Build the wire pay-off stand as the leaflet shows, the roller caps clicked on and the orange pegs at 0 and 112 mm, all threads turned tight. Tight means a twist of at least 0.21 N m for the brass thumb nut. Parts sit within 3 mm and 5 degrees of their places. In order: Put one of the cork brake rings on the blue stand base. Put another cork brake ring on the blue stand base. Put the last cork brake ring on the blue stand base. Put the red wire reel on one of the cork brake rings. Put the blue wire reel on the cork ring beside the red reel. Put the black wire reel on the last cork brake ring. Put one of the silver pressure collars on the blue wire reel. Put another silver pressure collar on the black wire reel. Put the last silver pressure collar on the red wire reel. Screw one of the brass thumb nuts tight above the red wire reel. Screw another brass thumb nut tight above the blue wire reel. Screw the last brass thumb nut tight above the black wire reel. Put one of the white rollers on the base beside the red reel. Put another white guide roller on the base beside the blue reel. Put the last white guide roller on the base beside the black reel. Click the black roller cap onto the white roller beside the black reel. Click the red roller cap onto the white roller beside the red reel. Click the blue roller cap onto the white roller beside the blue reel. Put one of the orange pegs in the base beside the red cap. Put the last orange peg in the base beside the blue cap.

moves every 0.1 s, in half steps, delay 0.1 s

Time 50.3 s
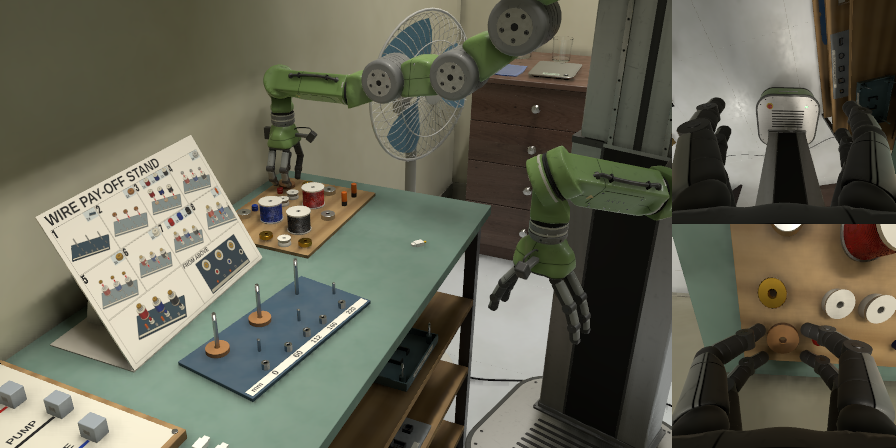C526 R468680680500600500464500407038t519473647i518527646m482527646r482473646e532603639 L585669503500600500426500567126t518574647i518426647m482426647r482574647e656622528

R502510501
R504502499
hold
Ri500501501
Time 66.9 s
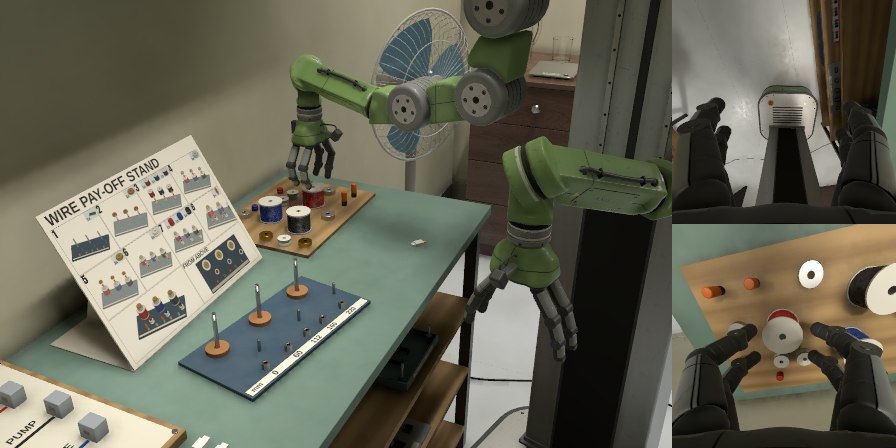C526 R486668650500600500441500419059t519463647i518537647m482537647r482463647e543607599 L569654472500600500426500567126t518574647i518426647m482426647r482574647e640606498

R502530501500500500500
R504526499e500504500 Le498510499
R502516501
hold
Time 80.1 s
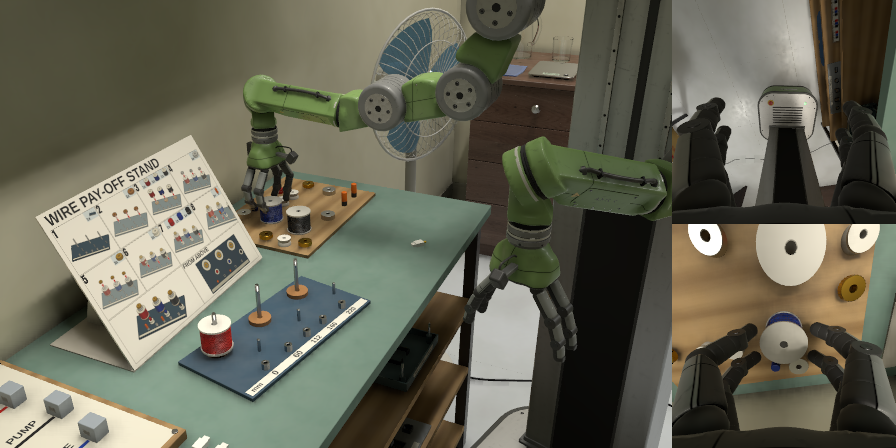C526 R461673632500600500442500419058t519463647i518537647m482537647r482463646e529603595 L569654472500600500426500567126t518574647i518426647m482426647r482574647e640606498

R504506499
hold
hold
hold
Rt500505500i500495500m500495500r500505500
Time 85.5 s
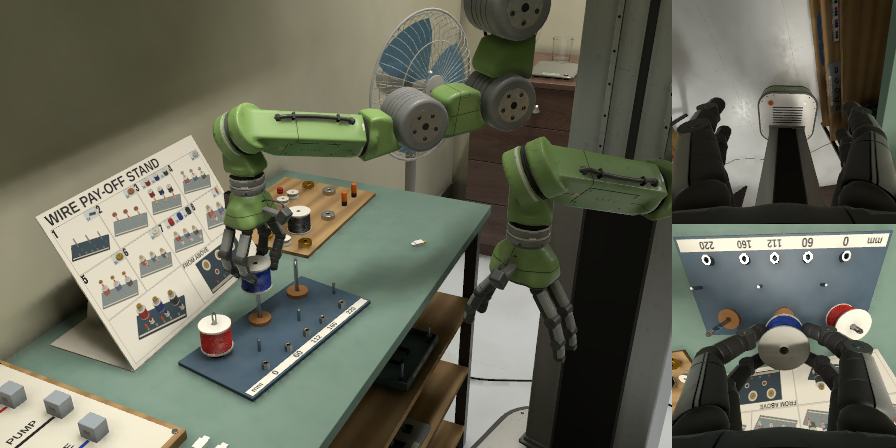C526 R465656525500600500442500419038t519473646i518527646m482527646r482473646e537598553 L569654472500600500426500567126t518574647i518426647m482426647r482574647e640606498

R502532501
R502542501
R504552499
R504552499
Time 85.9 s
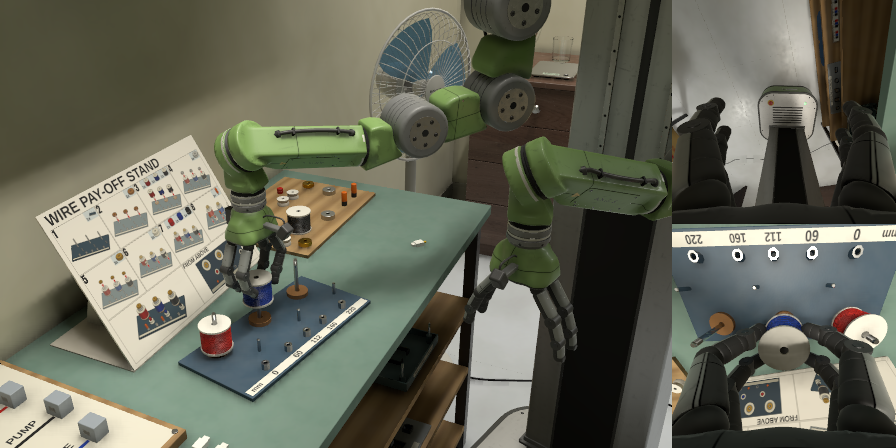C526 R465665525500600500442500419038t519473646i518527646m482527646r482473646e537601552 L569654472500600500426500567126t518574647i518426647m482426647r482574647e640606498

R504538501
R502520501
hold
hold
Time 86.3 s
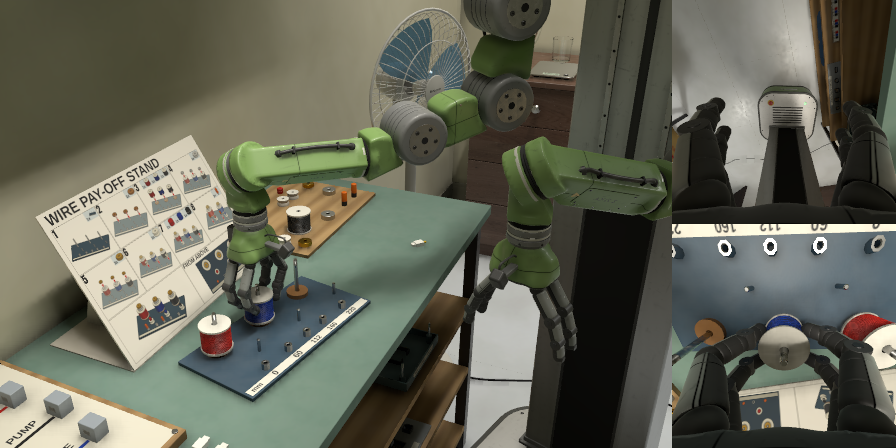C526 R465672525500600500442500419038t519473646i518527646m482527646r482473646e537605552 L569654472500600500426500567126t518574647i518426647m482426647r482574647e640606498

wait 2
R502498501t500509498i500487497m500488497r500512497
Rt500499500i500499500m500499500r500501500
Ri500501500m500501500r500499500
Rt500499500i500501500m500501500r500499500
Rt500499500i500502500m500502500r500499500
Rt500498500i500502500m500502500r500498500
Rt499492500i500508500m500508500r500492500
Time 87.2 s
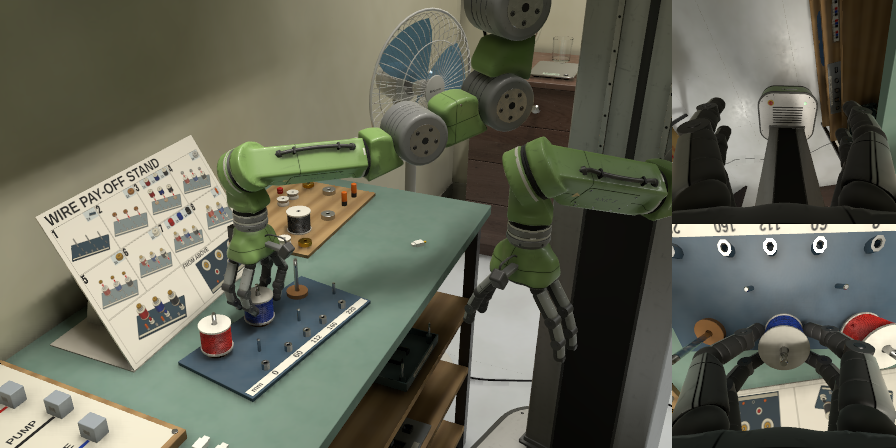C526 R465672525500600500442500419043t519471646i518530646m482530646r482471646e537605553 L569654472500600500426500567126t518574647i518426647m482426647r482574647e640606498

Rt499492500i500508500r500491500
Ri500505500r500494500
Rt500498500m500502500
hold
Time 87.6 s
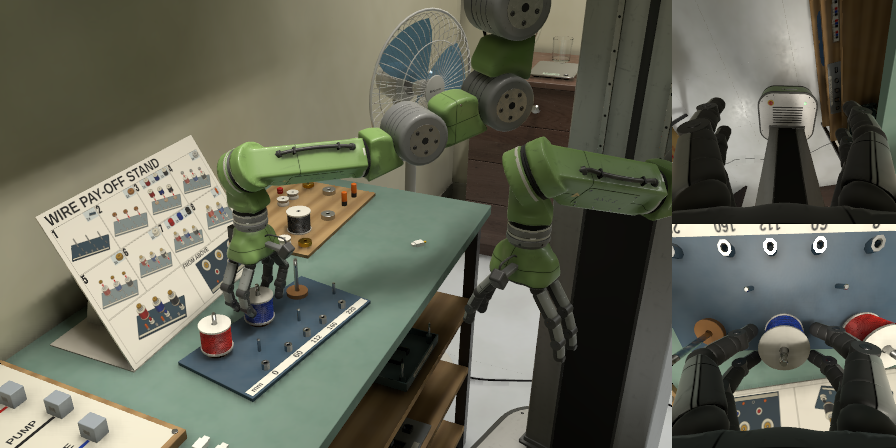C526 R465672525500600500442500419058t519463646i518537646m482537646r482463646e537605553 L569654472500600500426500567126t518574647i518426647m482426647r482574647e640606498

hold
R503490499
R503474499
R503450503
R504424508500502500500 Le496508499
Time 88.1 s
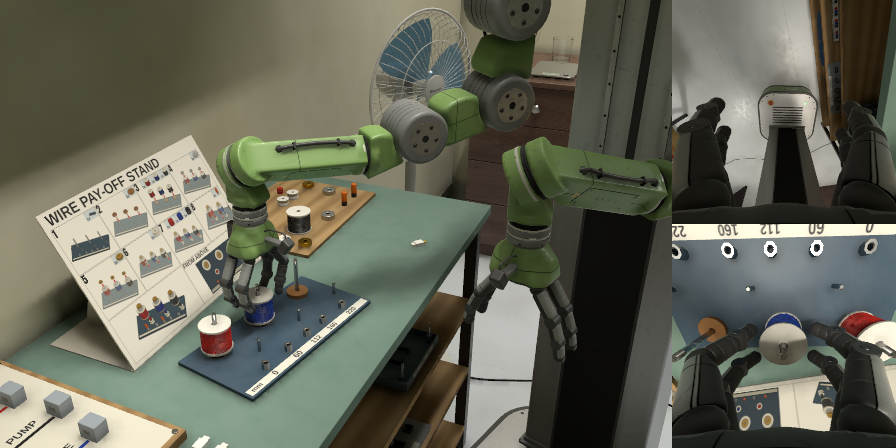C526 R465669525500600500442500419058t519463646i518537646m482537646r482463646e537604552 L569654472500600500426500567126t518574647i518426647m482426647r482574647e640606498

R507420523e504476508
R511438548e511486518
R513468574e518498529
R516494596e524510535
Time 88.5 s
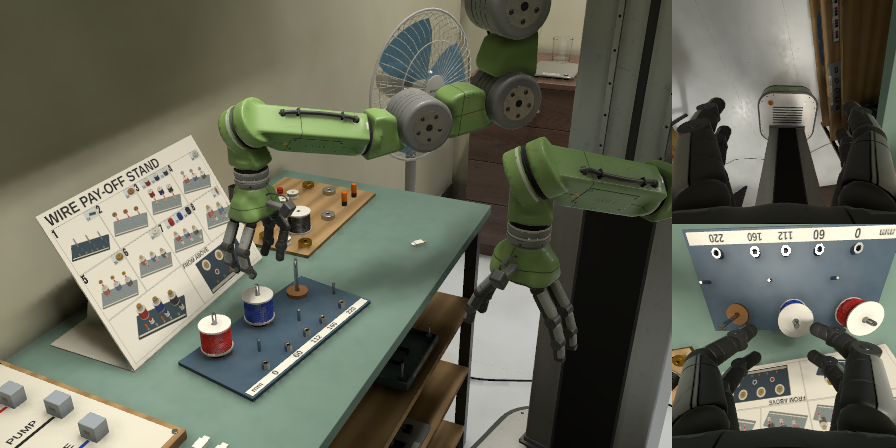C526 R466654532499600499441499419058t519463646i518537646m482537646r482463646e539600555 L569654472500600500426500567126t518574647i518426647m482426647r482574647e640606498

R519510608
R519514608
R519514608
R519516608
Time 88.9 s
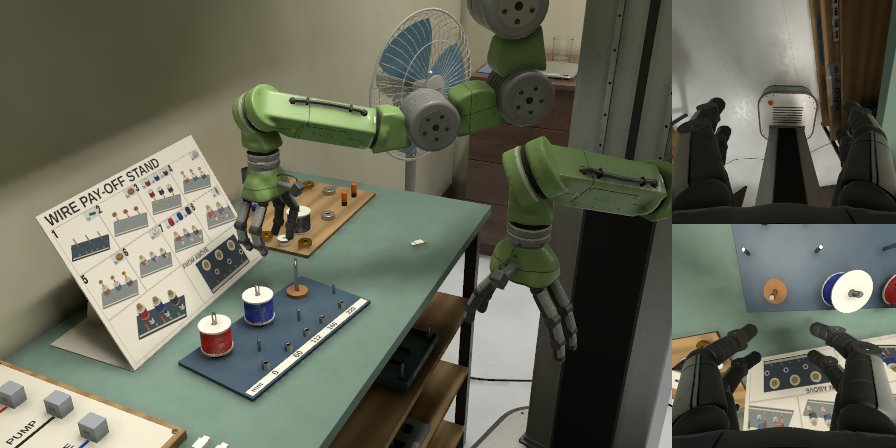C526 R469656555500600499441499419058t519463646i518537646m482537646r482463646e545602563 L569654472500600500426500567126t518574647i518426647m482426647r482574647e640606498

R519514608
R519514608
R519514608
R519514608
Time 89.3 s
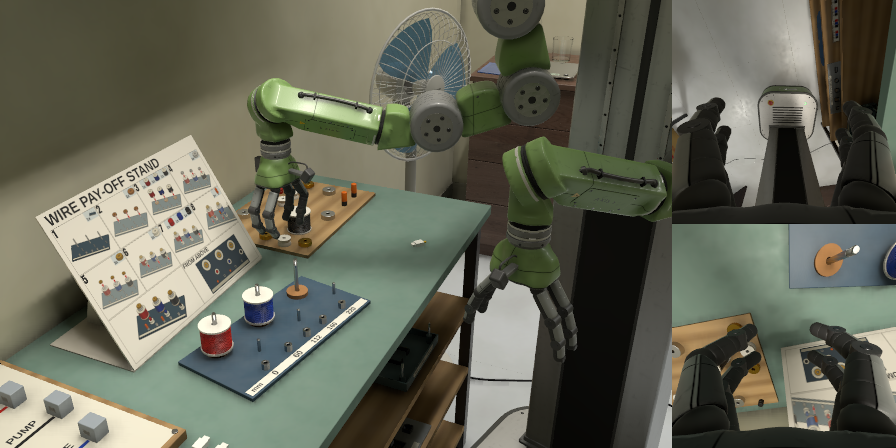C526 R473660578500600499441499419058t519463646i518537646m482537646r482463646e549605570 L569654472500600500426500567126t518574647i518426647m482426647r482574647e640606498

R519514608
R519514608
R517512601
R516510592
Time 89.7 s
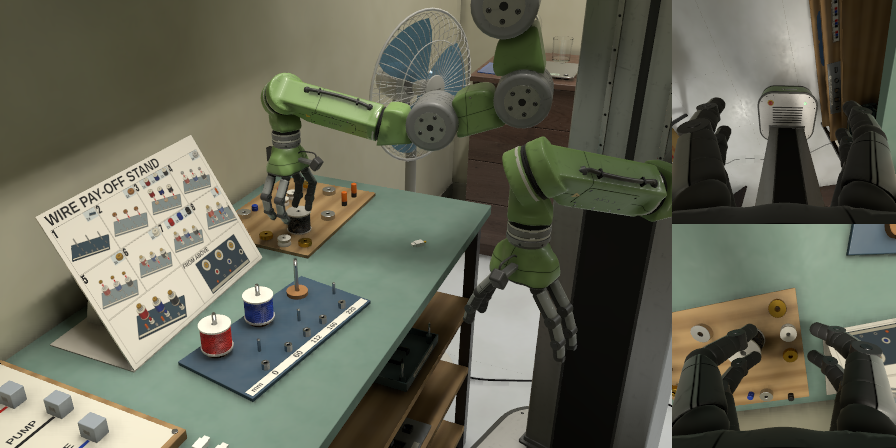C526 R476663602500600499441499419058t519463646i518537646m482537646r482463646e549607577 L569654472500600500426500567126t518574647i518426647m482426647r482574647e640606498

R514510572
R511506550
R506502527
R505498510
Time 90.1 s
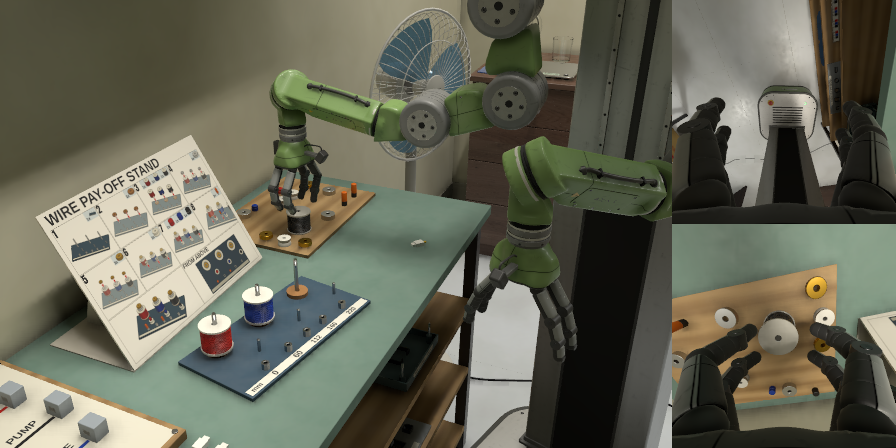C526 R479666616500600499441500419058t519463646i518537646m482537646r482463646e548608582 L569654472500600500426500567126t518574647i518426647m482426647r482574647e640606498

hold
hold
R500498500
hold
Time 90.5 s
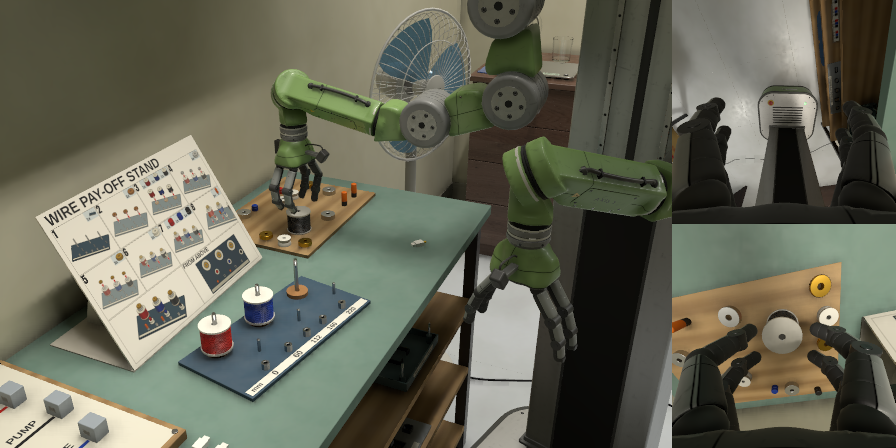C526 R479665616500600500441500419058t519463646i518537646m482537646r482463646e548608582 L569654472500600500426500567126t518574647i518426647m482426647r482574647e640606498

hold
hold
R501512503
R503524505
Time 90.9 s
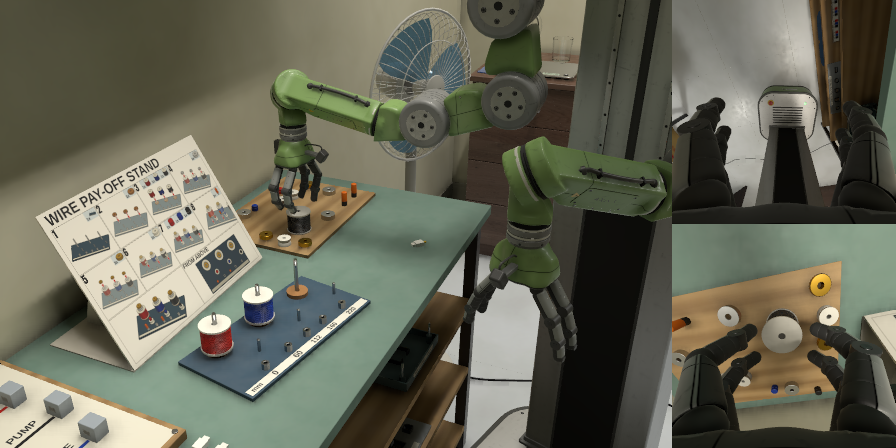C526 R478667616500600500441500419058t519463646i518537646m482537646r482463646e547609583 L569654472500600500426500567126t518574647i518426647m482426647r482574647e640606498

R503532503502500501500
R502532501
R502526501
R502516501
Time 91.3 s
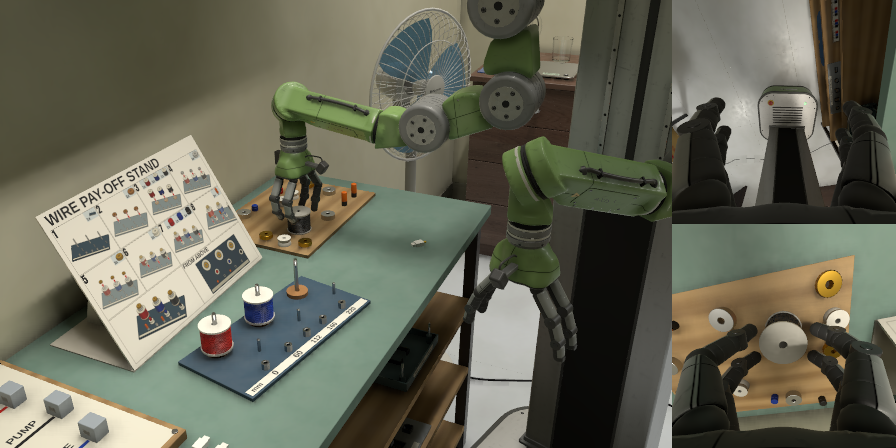C526 R478673617500600500441500419058t519463646i518537646m482537646r482463646e548611583 L569654472500600500426500567126t518574647i518426647m482426647r482574647e640606498

R504506501
hold
R503498499
hold
hold
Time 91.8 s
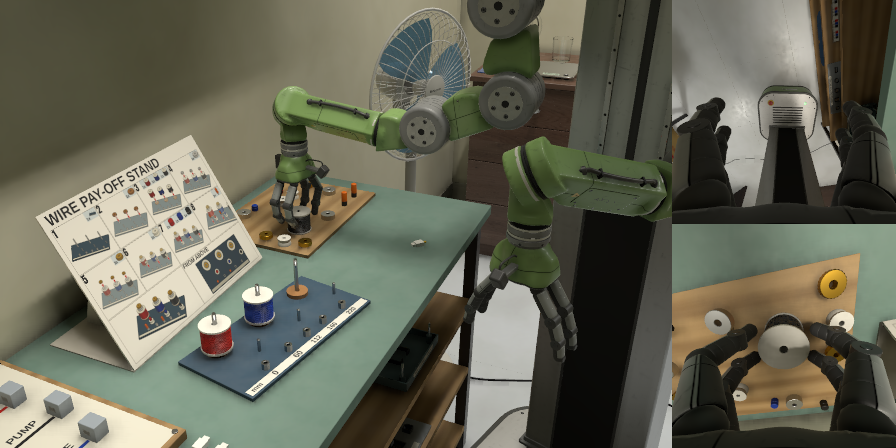C526 R478674617500600501441500419058t519463646i518537646m482537646r482463646e548611583 L569654472500600500426500567126t518574647i518426647m482426647r482574647e640606498

hold
Rt500505500i500495500m500495500r500505500
hold
Rt500505500i500495500m500495500r500505500
Rt500505500i500495500m500495500r500505500
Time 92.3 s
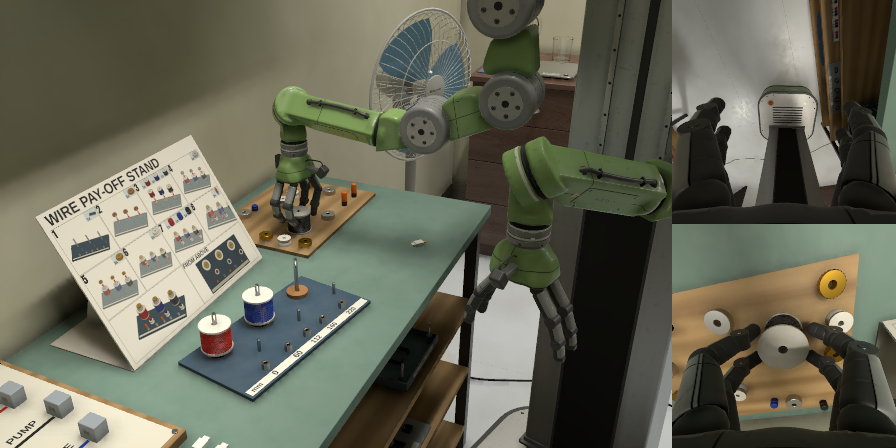C526 R478675617500600501441500419049t519468647i518533647m482532647r482467646e548611582 L569654472500600500426500567126t518574647i518426647m482426647r482574647e640606498

Rt500505500i500495500m500495500r500505500
Rt500505500i500495500m500495500r500505500
Rt499500500i500499500m500495500r500505500
Rt500501500i500498500m500498500r500501500
Rt500508498i500489497m500489497r500510497
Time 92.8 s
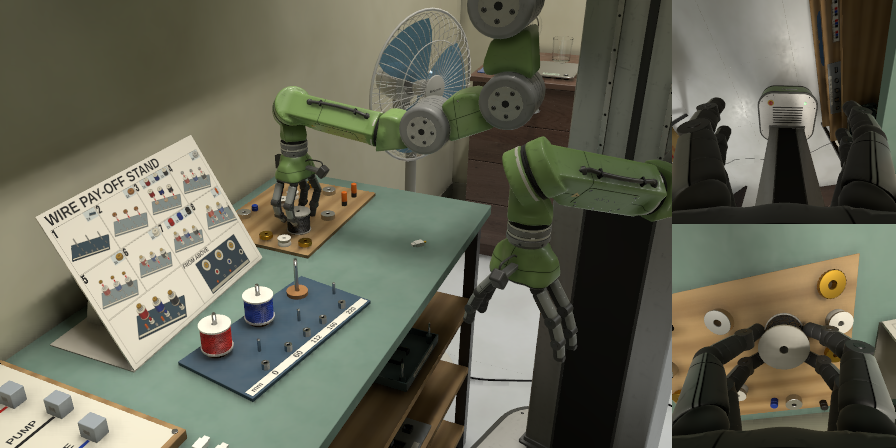C526 R478675617500600501441500419041t519472647i518528646m482527646r482472646e548611582 L569654472500600500426500567126t518574647i518426647m482426647r482574647e640606498

Rt500515496i500479494m500480494r500519494
Rt500519494i500474491m500475491r500525491
Rr500524492
R503488499t500515496i500480494m500480494r500520494
R503472497t500512497i500484496m500484496r500516496
R504464482
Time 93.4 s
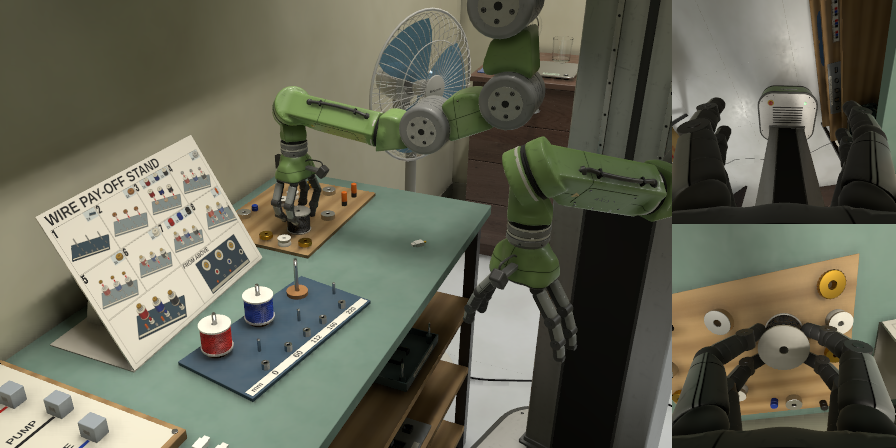C526 R478673617500600500441500419039t519473646i518527646m482526646r482473646e548611582 L569654472500600500426500567126t518574647i518426647m482426647r482574647e640606498

R504464457i500483495m500484495
R505466430t499514496i500480494m500481494r500519494e517498474
R505466409t499515495i500478493m500478493r500521493
R507468399t499517495i500475492m500476492r500524492
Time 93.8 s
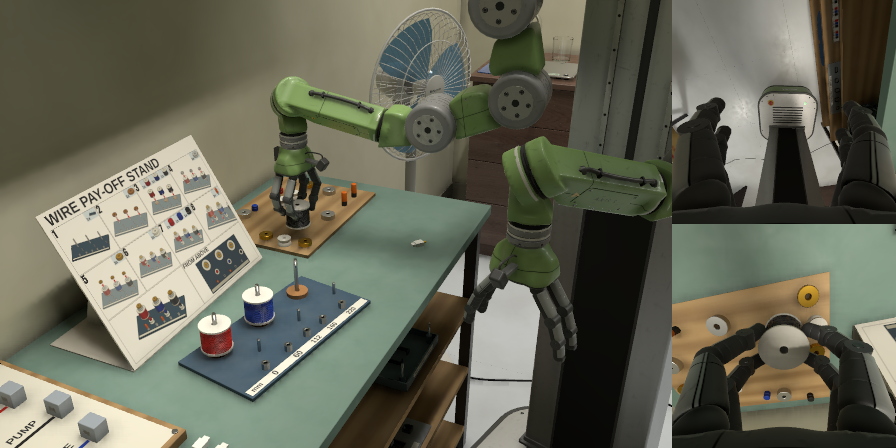C526 R479667608499600501441500419039t519473646i518528646m482527646r482473646e551610579 L569654472500600500426500567126t518574647i518426647m482426647r482574647e640606498

R505466396
R505466396r500523492
R505466396
R506468394
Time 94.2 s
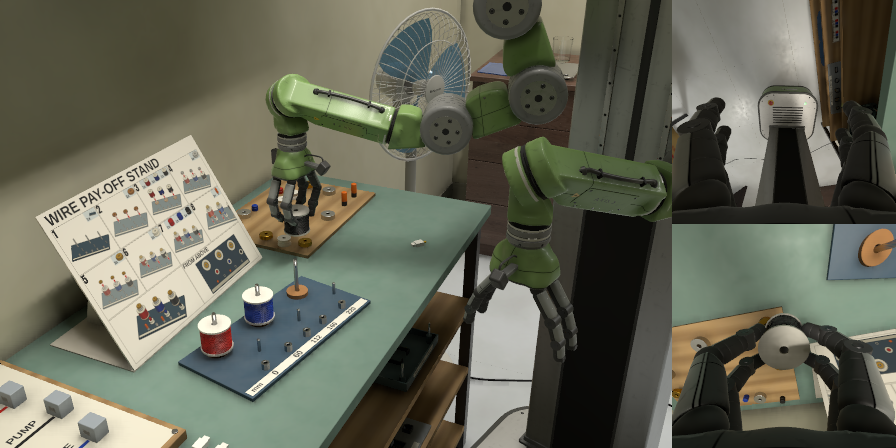C526 R480659583499600501441501419039t519473646i518527646m482526646r482474646e556606570 L569654472500600500426500567126t518574647i518426647m482426647r482574647e640606498

R506466394
R507466399
R507468399e494494479 Le500498500
R507472411e490496480
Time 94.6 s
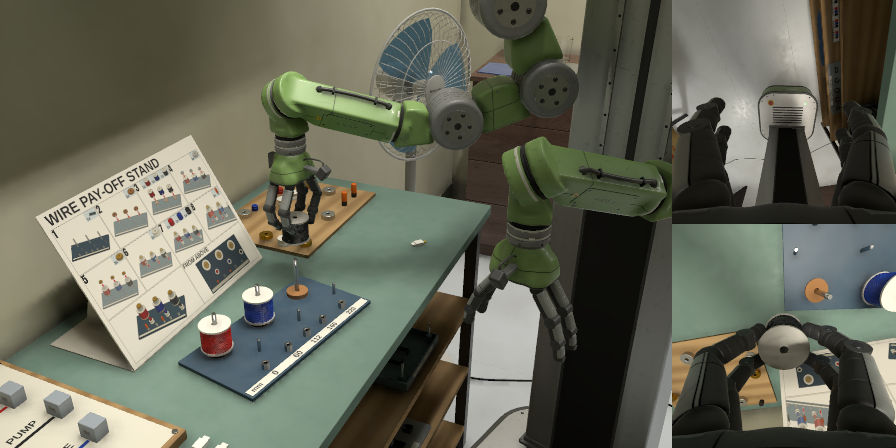C526 R480653564499600501441501419039t519473646i518527646m482526646r482474646e557603567 L569654472500600500426500567126t518574647i518426647m482426647r482574647e640606498

R505480430e491492484
R504494451
R503512473
R501514490
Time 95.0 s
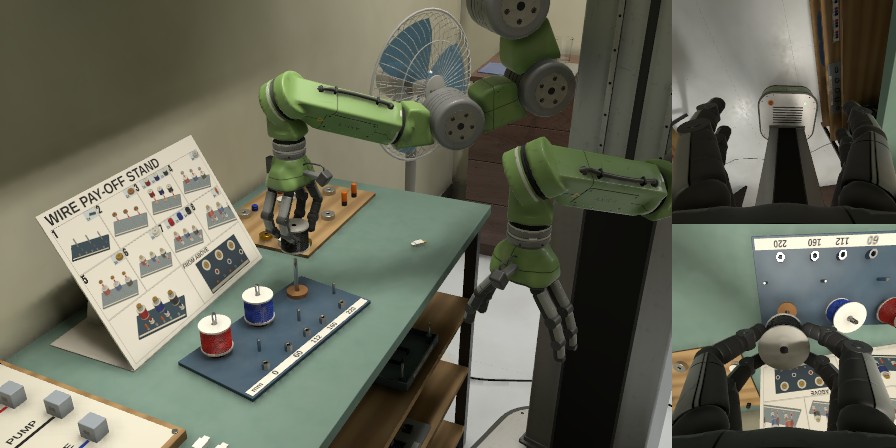C526 R481650547500600501441501419039t519473646i518527646m482526646r482474646e555603563 L569654472500600500426500567126t518574647i518426647m482426647r482574647e640606498

hold
hold
hold
hold
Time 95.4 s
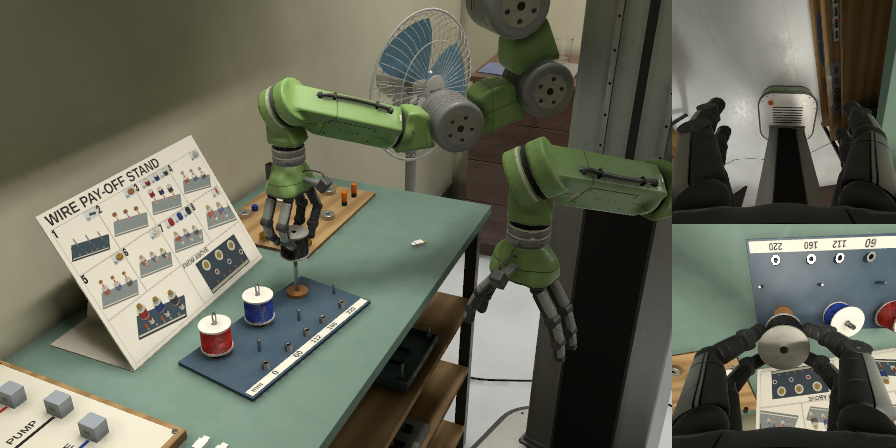C526 R481652547500600501441500419039t519473646i518527646m482526646r482474646e555603563 L569654472500600500426500567126t518574647i518426647m482426647r482574647e640606498

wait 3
R501504503
R501508504
R501510503
R504512501
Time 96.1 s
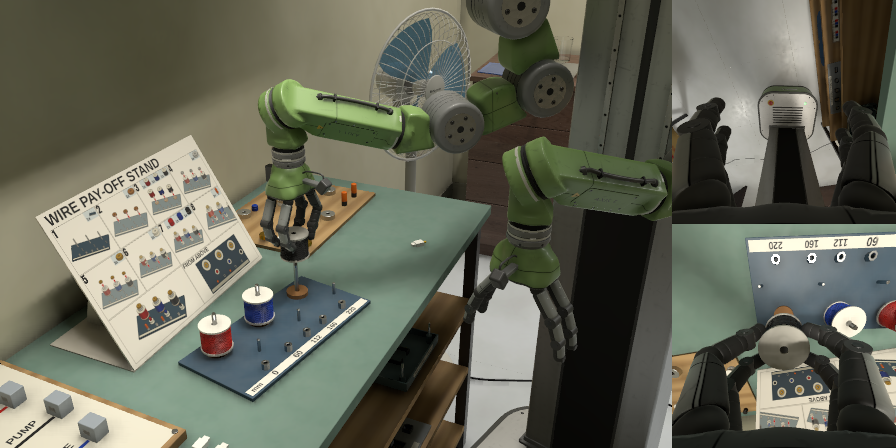C526 R481653547500600500441500419039t519473646i518527646m482526646r482474646e555604563 L569654472500600500426500567126t518574647i518426647m482426647r482574647e640606498

R504512501
R502512501
R502514501
R502520501
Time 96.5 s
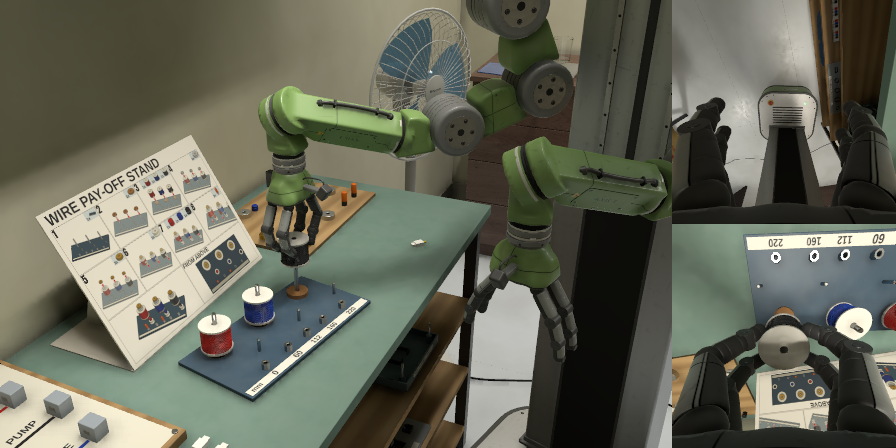C526 R481657547500600501441500419039t519473646i518527646m482526646r482474646e555606563 L569654472500600500426500567126t518574647i518426647m482426647r482574647e640606498

R503530499
R503542499
R502552501
R502554501
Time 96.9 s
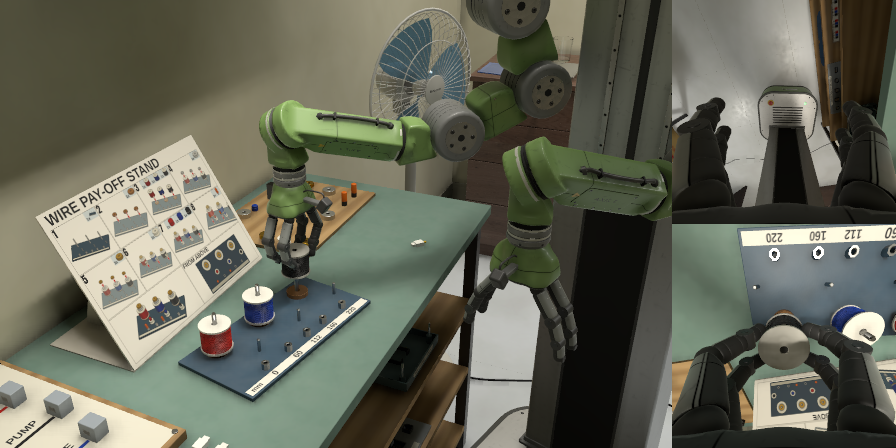C526 R481663547500600501441501419039t519473646i518527646m482526646r482474646e556608563 L569654472500600500426500567126t518574647i518426647m482426647r482574647e640606498

R504538501
R504520501
R504508501
hold
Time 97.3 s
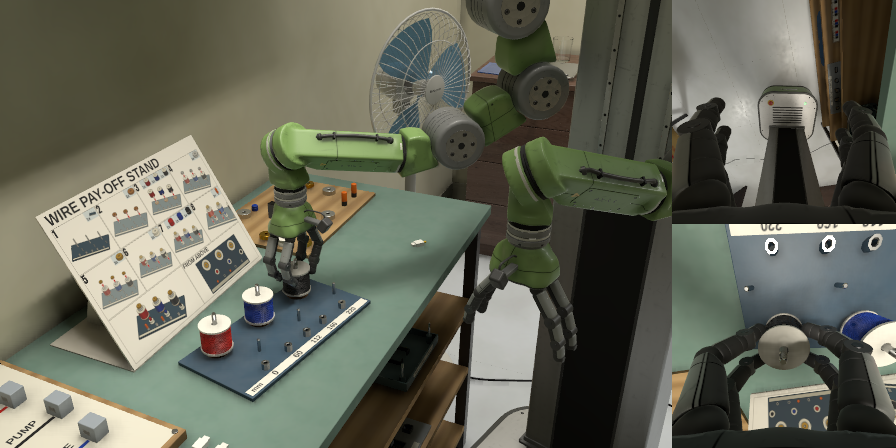C526 R481672547500600501441500419039t519473646i518527646m482526646r482474646e556612563 L569654472500600500426500567126t518574647i518426647m482426647r482574647e640606498

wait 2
Rt500509498i500487497m500488497r500512497
Rt500501500i500499500m500499500r500501500
Rt500499500i500501500m500501500r500499500
Rt500499500i500501500m500501500r500499500
Rt500498500i500502500m500502500r500498500
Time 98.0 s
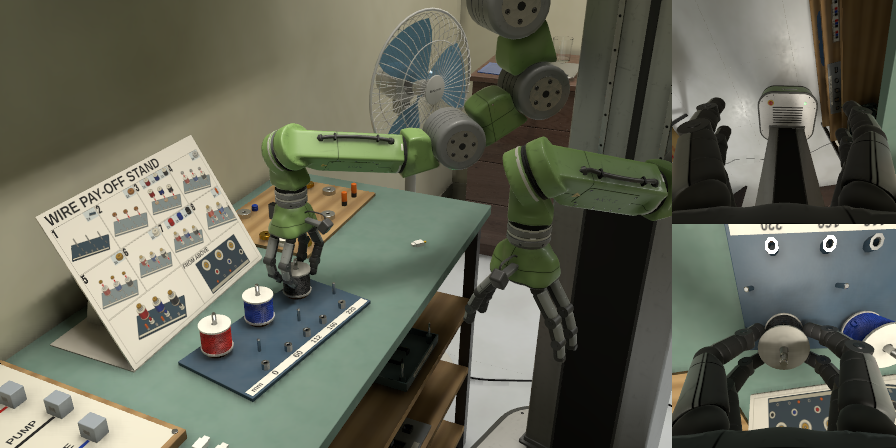C526 R481672547500600500441500419042t519471647i518529647m482528647r482472646e556612563 L569654472500600500426500567126t518574647i518426647m482426647r482574647e640606498

Rt500498500i500502500m500502500r500498500
Rt500492500i500508500m500509500r500492500
Ri500507500m500508500r500492500
Ri500505500m500506500r500494500
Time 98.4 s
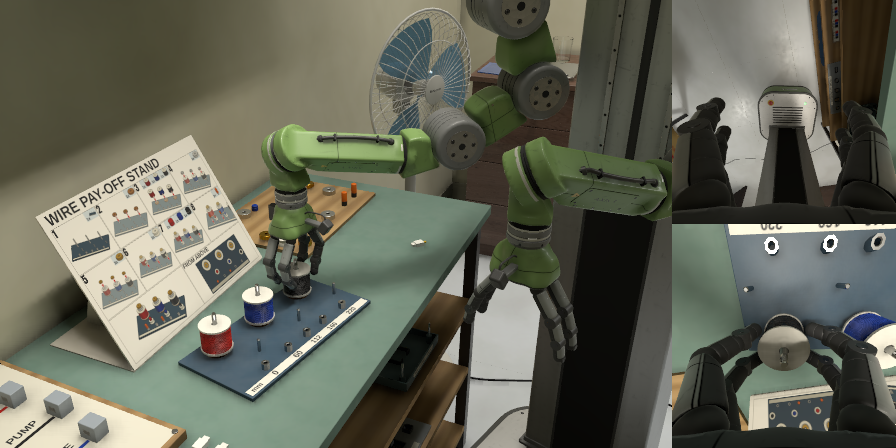C526 R481673547500600501441500419055t519464647i518535647m482535647r482465646e556612563 L569654472500600500426500567126t518574647i518426647m482426647r482574647e640606498

Rm500502500
hold
hold
R503490499
R503476499
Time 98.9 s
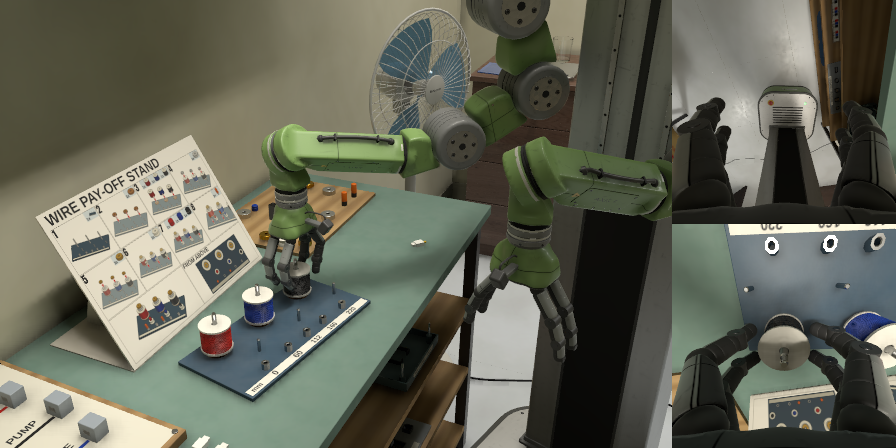C526 R481672547500600501441500419058t519463647i518537647m482537647r482463646e556612563 L569654472500600500426500567126t518574647i518426647m482426647r482574647e640606498

R501452503
R502426507
R506420521
R508436545
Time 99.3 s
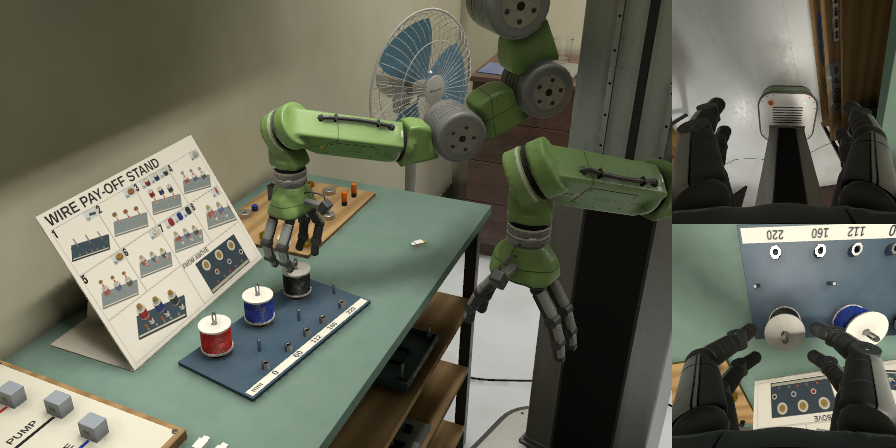C526 R481660548499600500441500419058t519463647i518537647m482537647r482463646e556608563 L569654472500600500426500567126t518574647i518426647m482426647r482574647e640606498

R512466572
R513492593e514510520 Le500498500
R515510604
R517516607500500500500
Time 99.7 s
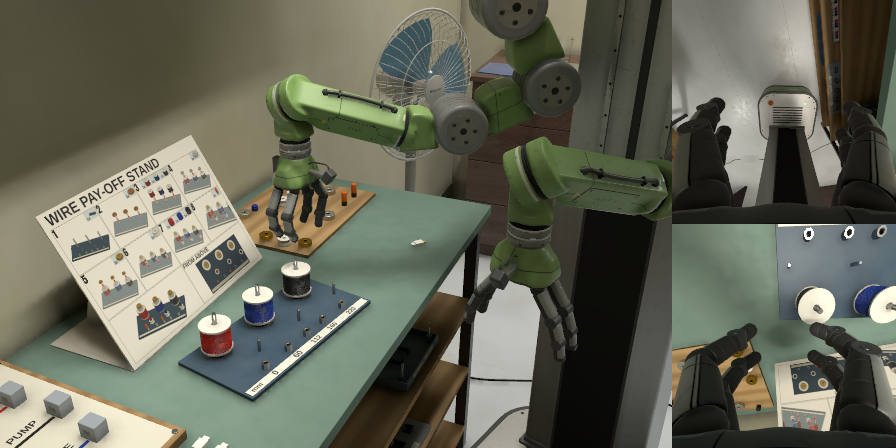C526 R484655568500600500441500419058t519463647i518537647m482537647r482463646e560607568 L569654472500600500426500567126t518574647i518426647m482426647r482574647e640606498

R515514606
R517516607
R515514606
R515516606
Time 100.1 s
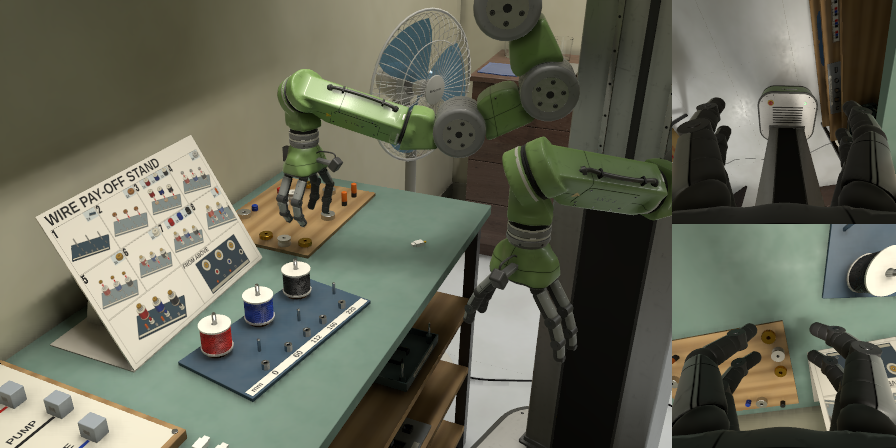C526 R486659588499600499441499419058t519463647i518537647m482537647r482463646e561609571 L569654472500600500426500567126t518574647i518426647m482426647r482574647e640605498

R517516607
R517516607
R516514609
R514514608
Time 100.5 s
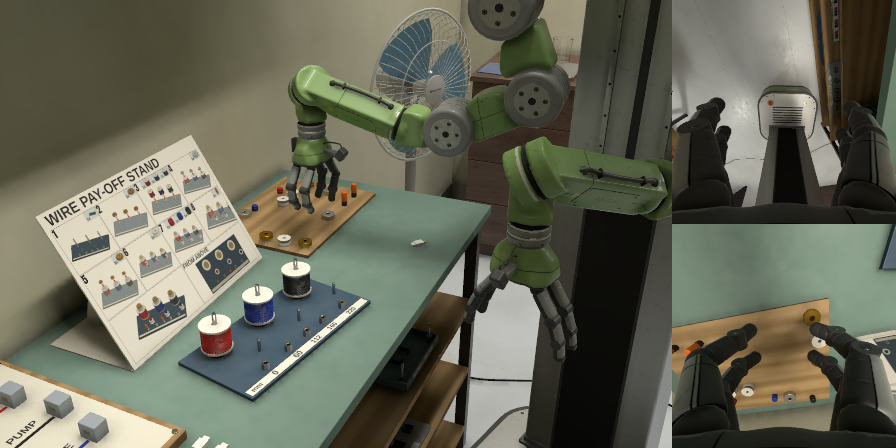C526 R489663614500600499441499419058t519463647i518537647m482537647r482463646e557611579 L569654472500600500426500567126t518574647i518426647m482426647r482574647e640606498

R514514608
R515514606
R515514606
R517514607
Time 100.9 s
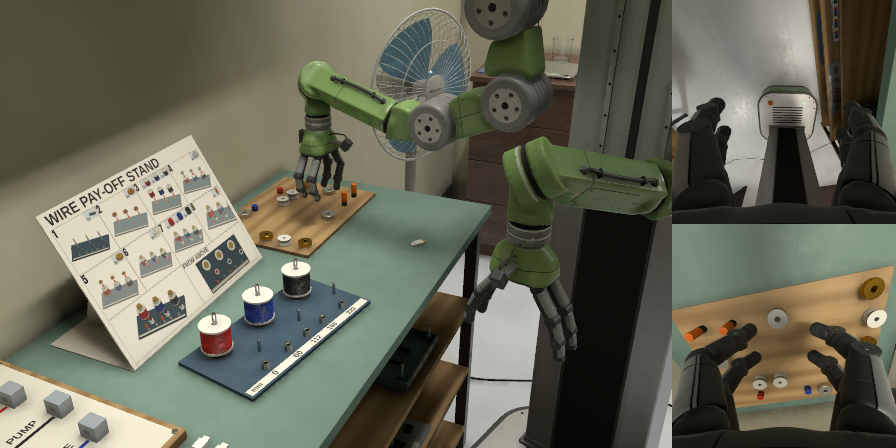C526 R492666637500600499441499419058t519463647i518537647m482537647r482463646e552611589 L569654472500600500426500567126t518574647i518426647m482426647r482574647e640606498

R517514607
R515514606
R514514597
R510514582
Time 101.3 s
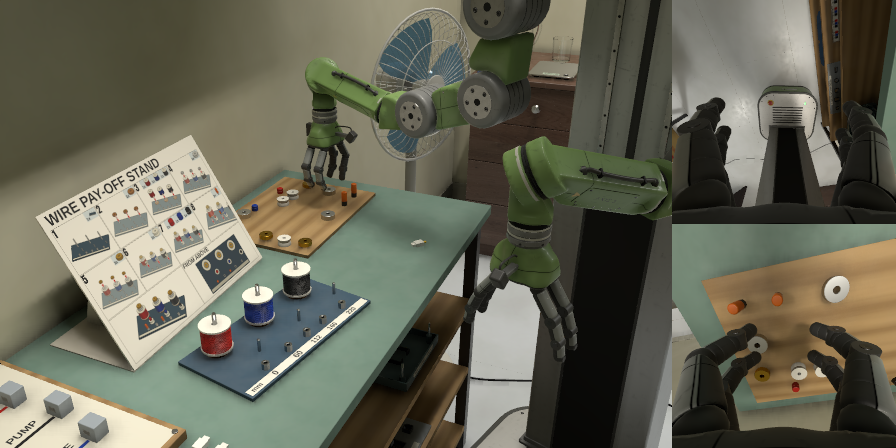C526 R495670660500600499441499419058t519463647i518537647m482537647r482463646e547609603 L569654472500600500426500567126t518574647i518426647m482426647r482574647e640606498

R506518557
R503522528
R501518509
R502508501
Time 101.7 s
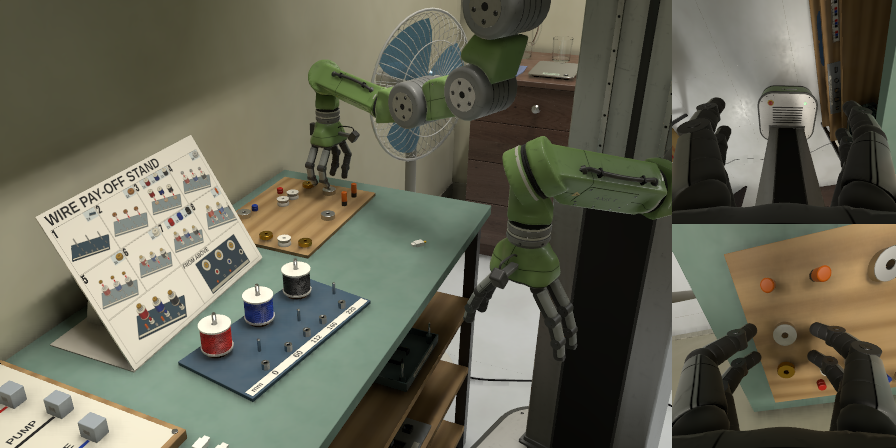C526 R496674667500600499441499419058t519463647i518537647m482537647r482463646e545608608 L569654472500600500426500567126t518574647i518426647m482426647r482574647e640606498

hold
hold
hold
hold
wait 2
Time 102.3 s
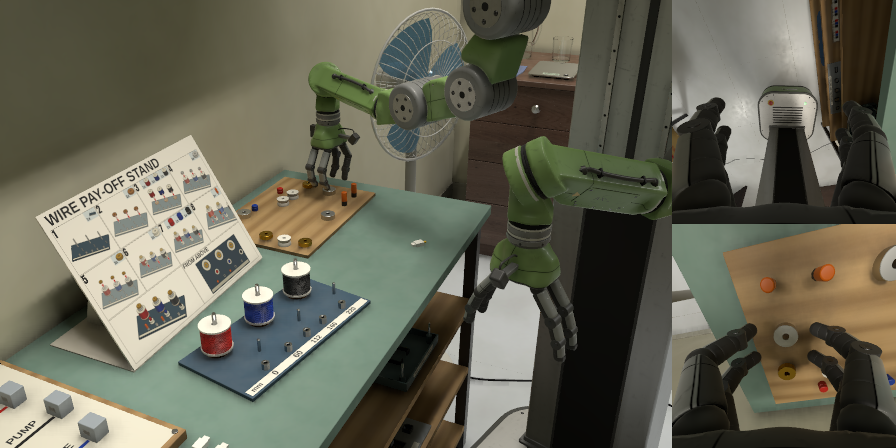C526 R496675668499600500441500419058t519463647i518537647m482537647r482463646e545608608 L569654472500600500426500567126t518574647i518426647m482426647r482574647e640605498

R501498498
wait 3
R500500500t499506500i500494500m500494500r500505500
R498502499t499511500i500489500m500489500r500511500
R499504497t500512500i500488500m500488500r500512500
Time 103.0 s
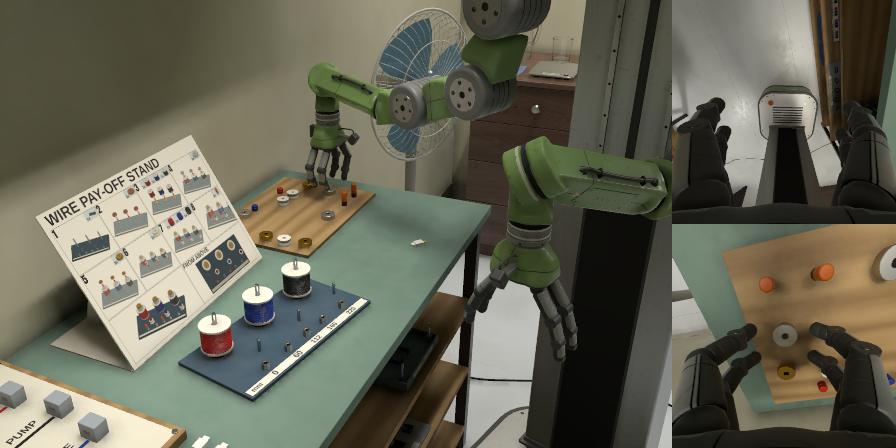C526 R496675668499600500441500419053t519466647i518534647m482534647r482465646e545608608 L569654472500600500426500567126t518574647i518426647m482426647r482574647e640605498

R499508497i500493500m500493500r500508500
R499516497t500509498i500487497m500487497r500512497
R501522498501500498500t500502500i500498500m500498500r500501500
R503522499t500505499i500494499m500494499r500506499
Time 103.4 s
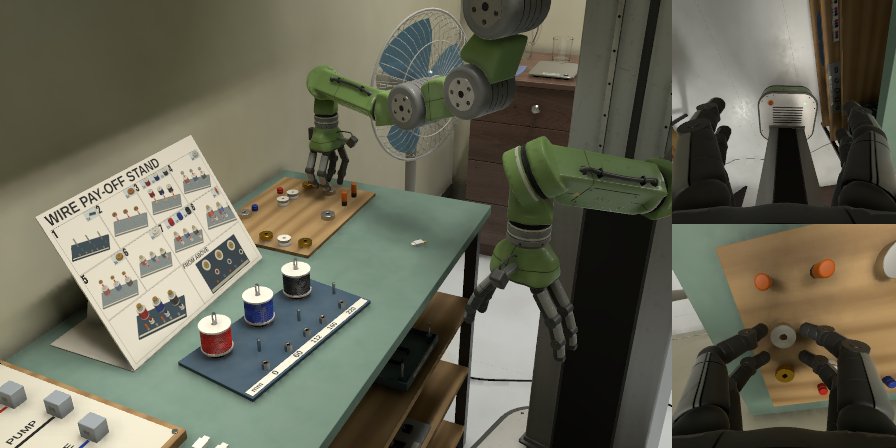C526 R495677667500600500441500419031t519476646i518524646m482524646r482476646e544609608 L569654472500600500426500567126t518574647i518426647m482426647r482574647e640605498

R502516501t500514495i500481493m500481493r500519493
R501508498t500502500i500496500m500496500r500503500
R503502499t500495502i500506502m500506502r500495502
R503500499t500491503i500511503m500512504r500490504
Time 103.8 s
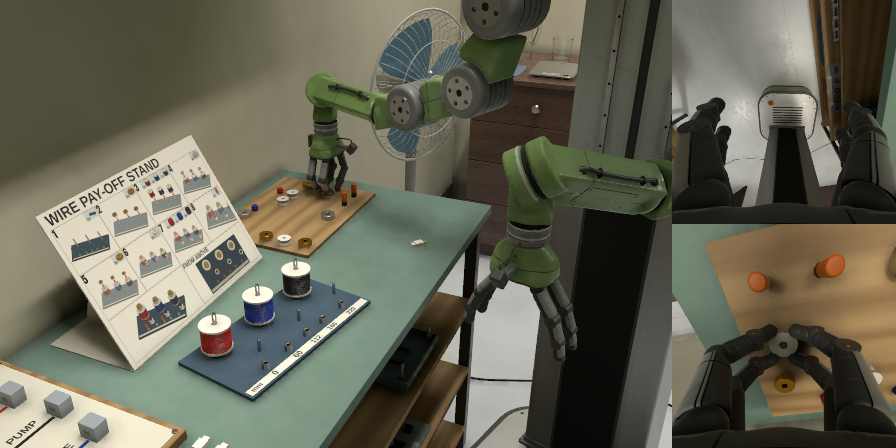C526 R495681667501600500441500419012t519485644i518513644m482512643r482486643e544609608 L569654472500600500426500567126t518574647i518426647m482426647r482574647e640605498

Ri500508502r500493503
Rt500502500i500498501m500498501r500501501
Rt500505500r500505500
Rt500505500i500494500m500495500r500506500
